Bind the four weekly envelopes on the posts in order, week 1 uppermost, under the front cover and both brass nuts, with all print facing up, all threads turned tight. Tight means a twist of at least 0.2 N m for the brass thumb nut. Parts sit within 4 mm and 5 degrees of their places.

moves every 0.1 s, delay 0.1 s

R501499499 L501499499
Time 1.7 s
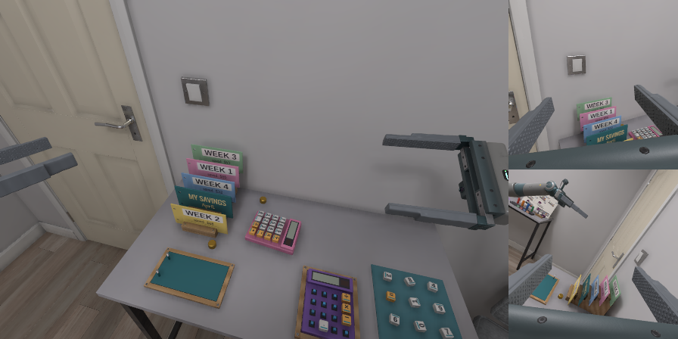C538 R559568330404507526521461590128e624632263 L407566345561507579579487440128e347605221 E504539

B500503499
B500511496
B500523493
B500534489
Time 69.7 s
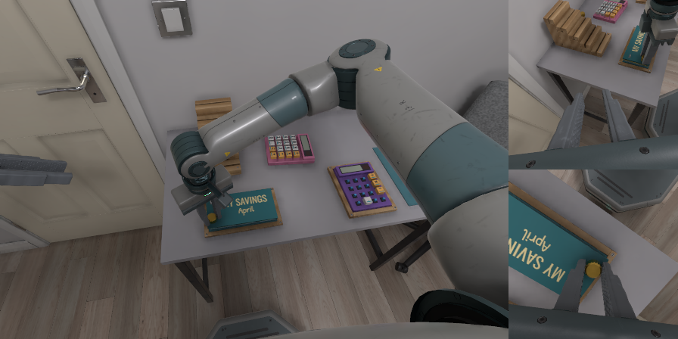C553 R471655327500600500408500460025e549565354 L400605330554571545564500424030e338580222 E490553

R501499499500575500500
R501499499500575500500
R501499499500575500500
R501499499500576500500
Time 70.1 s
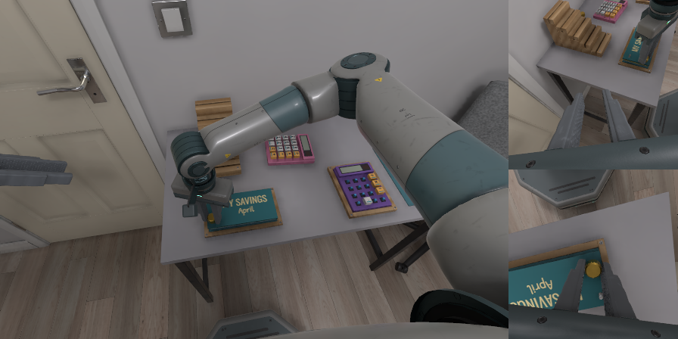C553 R471656328500600500409500541025e550570353 L400606330554571545564500424030e338580222 E490553

R501499499500576500500
R501499499500576500500
R501499499500575500500
R501499499500575500500e503520495
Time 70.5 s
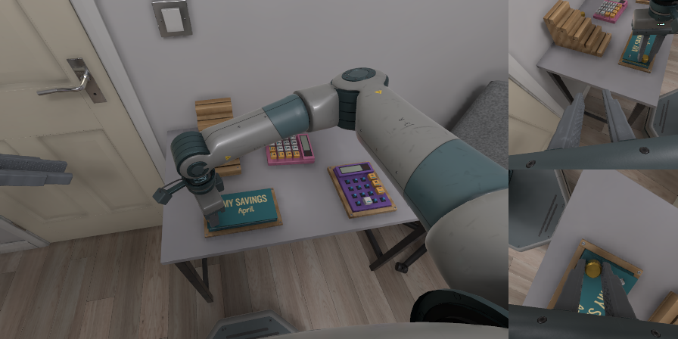C553 R471656328500600500460500591025e551576352 L400606330554571545564500424030e338580222 E490553

R501499499500575500500
R501499499500576500500
R501499499500576500500
R501499499500576500500
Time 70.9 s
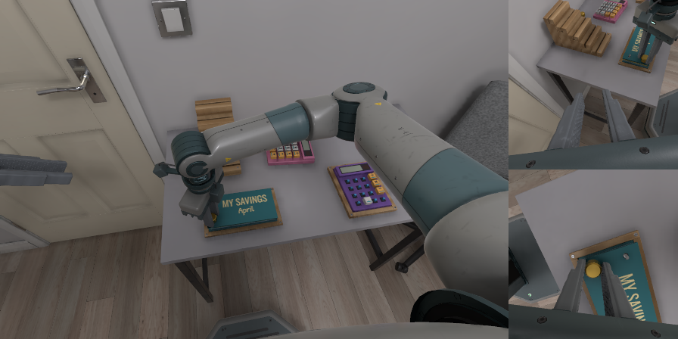C553 R471656328500600500550500587025e553584350 L400605330554571545564500424030e338580222 E490553

R501500499501576500500
R501499499501575500500
R501499499501575500500e502523491
R501499499500575500500
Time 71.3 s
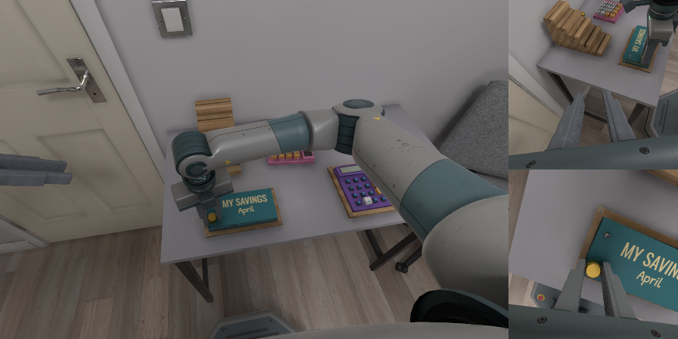C553 R471656327500600500598500521025e554592347 L400605330554571545564500424030e338580222 E490553

R501500499500576500500
R501499499500575500500
R501499499500571500500
R501499499500551500500
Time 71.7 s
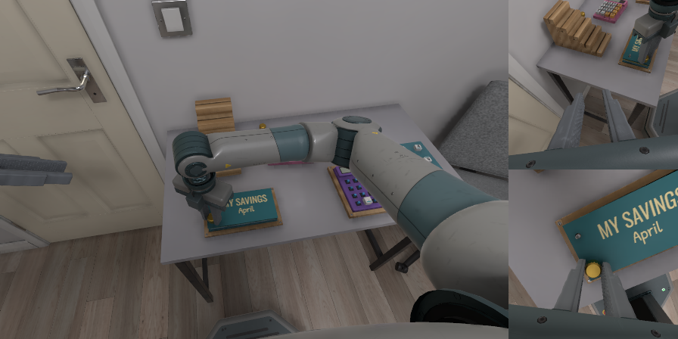C553 R471656328500600500582500442025e554600343 L400605330554571545564500424030e338580222 E490553

R501499499500529500500
hold
hold
hold
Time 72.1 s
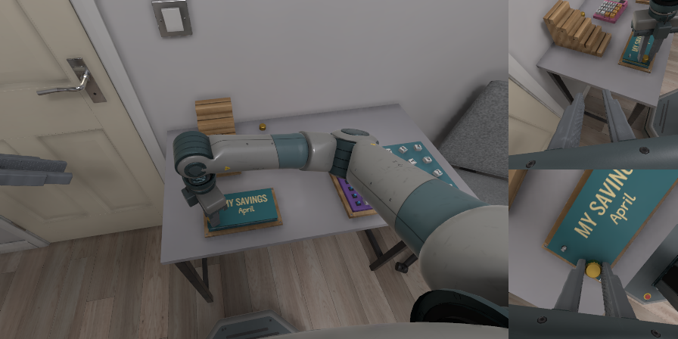C553 R471656328500600500557500418025e554603341 L400605330554571545564500424030e338580222 E490553

hold
R501499499500492500511
R501499499500482500500
R501499499500463500500
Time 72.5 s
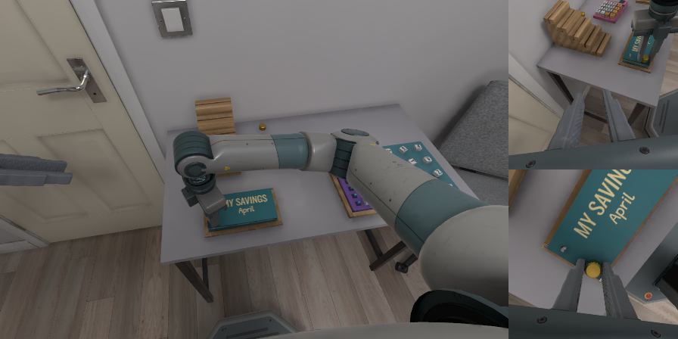C553 R471656327500600500560500420036e553603342 L400605330554571545564500424030e338580222 E490553

R501500500500446500500
R501499500500433500500
R501499500500427501500
R501499499500425501500
